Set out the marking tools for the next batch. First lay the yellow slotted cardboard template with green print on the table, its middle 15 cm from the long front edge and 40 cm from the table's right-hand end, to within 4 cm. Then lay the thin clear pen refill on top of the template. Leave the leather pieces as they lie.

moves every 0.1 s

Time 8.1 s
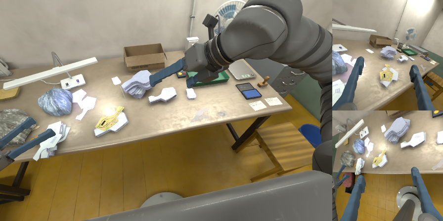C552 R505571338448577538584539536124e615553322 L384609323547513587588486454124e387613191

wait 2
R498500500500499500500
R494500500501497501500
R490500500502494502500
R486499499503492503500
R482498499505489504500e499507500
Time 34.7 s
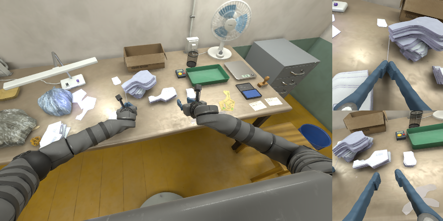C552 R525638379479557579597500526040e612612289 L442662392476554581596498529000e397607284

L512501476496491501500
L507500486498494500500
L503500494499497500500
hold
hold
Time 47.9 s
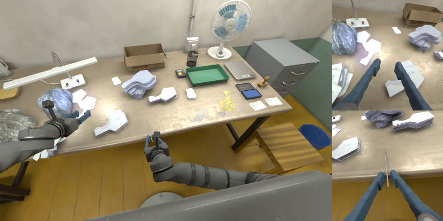C552 R481664338474558578595500531015e580634273 L400632354497557582600500504040e352574237

R500500500
hold
hold
hold
R501488500
R503476501
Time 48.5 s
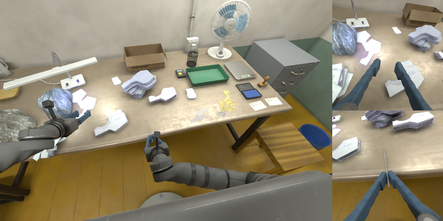C552 R481663338474558578595500531002e580634273 L400632354497557582600500504040e352574237

R512465506500501500500
R523463511500503500500
R539471518500505499500
R550482523500507499500
R557492527500507499500
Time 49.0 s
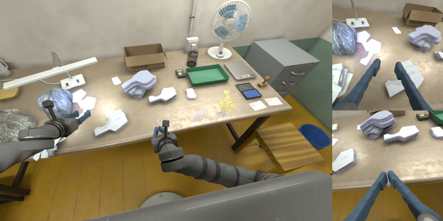C552 R491650342477558578596500528002e587632274 L400632354497557582600500503040e352574237

R559497528500508500500
R559500529499508500500
R560501528499508500500
R560500528499508499500
R560500528499509499500
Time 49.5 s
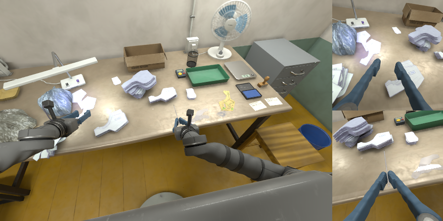C552 R517649355487559580599500516002e606623275 L400632354497557582600500503040e352574236

R560500528499509500500
R560501528499509500500
R560500528499508500500
R560500528499509500500
R560500528499509499500
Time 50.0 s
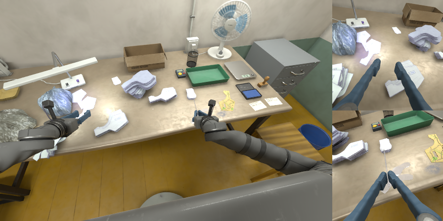C552 R547649368498561580600500502002e621610276 L400632354497557582600500503040e352574236

R560500527499509499500
R560500527499508500500
R560500527499508500500
R560500528499508500500
R559500528499507500500
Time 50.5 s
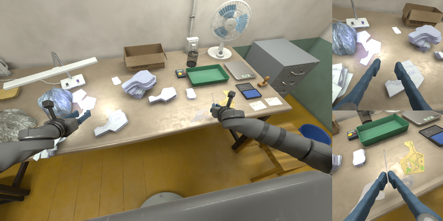C552 R574650380508562578599500489002e632597276 L400632354497557582600500503040e352574237

R557500527499507500500
R554502524499506500500
R547508521499506500500
R540514517500505500500
R527520512
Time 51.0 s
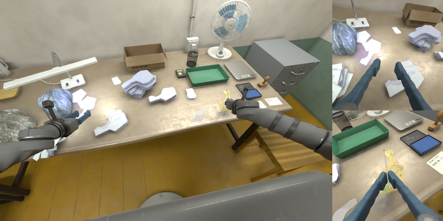C552 R595651390515563576598500481002e636589277 L400632354497557582600500504040e352574237

R517523508
R508522504
R503518501
R501511500
hold
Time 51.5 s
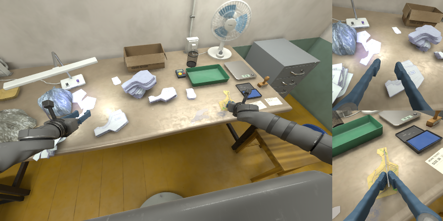C552 R601660393516563576598500479002e634592277 L400632354497557582600500504040e352574237

hold
R500501499
hold
R500500500500500500510
R500500500
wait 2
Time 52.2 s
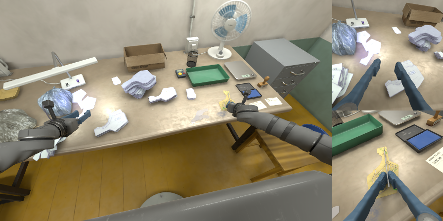C552 R601661393516563576598500479007e634593277 L400632354497557582600500504040e352574237

R500500500
hold
R500498500
R500490499
R500481498501500500511
R498470494502500499500
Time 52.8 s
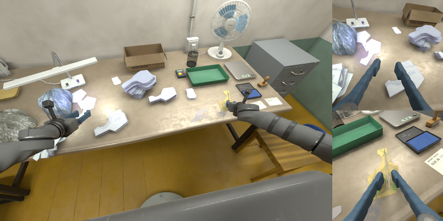C552 R601658392516562576598500479027e635591277 L400632354497557582600500504040e352574237

R498464489503500499518
R496460482503500499500
R496460478503500499517
R495462476503500499500
R495467478
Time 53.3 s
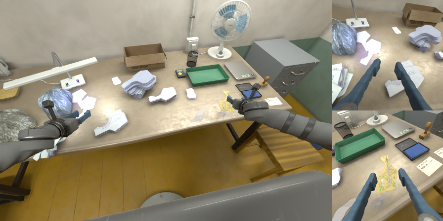C552 R600641385517559579598500479060e642579273 L400632354497557582600500503040e352574237

R496479485502500500500
hold
R500498498
hold
hold
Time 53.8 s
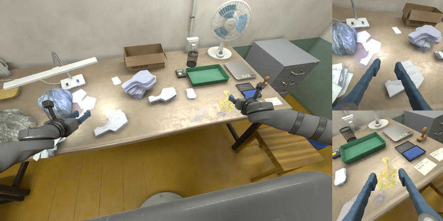C552 R599636381517557580598500479060e644573272 L400632354497557582600500504040e352574237

hold
hold
hold
hold
hold
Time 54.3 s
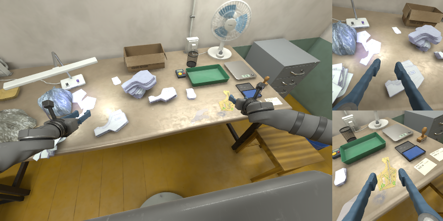C552 R599636381517557580598500479060e644573272 L400632354497557582600500504040e352574237

hold
hold
hold
hold
hold
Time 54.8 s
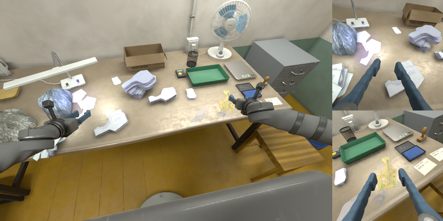C552 R599636381517557580598500479060e644573272 L400632354497557582600500504040e352574237

done
